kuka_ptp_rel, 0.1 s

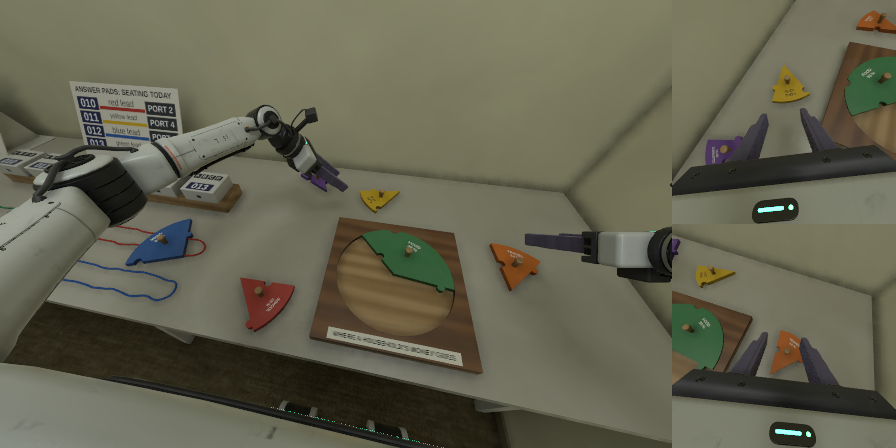R joints -38 91 32 124 -116 46 35, 503 -367 927, 67 12 -73, 18 -98 0, 60. L joints 78 29 -80 58 -74 54 -42, 682 102 884, 33 -58 -74, -87 -49 0, 60. Torso joints 321. Base. Head 10 48. Camera 148 14 1289, 66 12 -74, 18 -98 0

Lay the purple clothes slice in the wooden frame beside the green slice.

R: PTP_REL {A1 -0.06, A2 0.04, A3 -0.05, A4 -0.02, A5 -0.08, A6 -0.09, A7 0.07}
L: PTP_REL {A1 -0.05, A2 0.32, A3 -0.39, A4 -0.80, A5 -1.29, A6 -1.86, A7 2.94}
